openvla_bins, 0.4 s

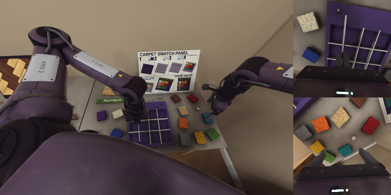R 353 67 554, 0 57 82, 41 -75 52, 110. L -50 134 562, -1 53 85, 99 -10 8, 3. Base. Head 22 55. Camera 1436, 0 -58 -82

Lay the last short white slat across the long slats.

128 128 128 128 128 128 255 133 144 131 129 133 137 1 128 128 128 128 128
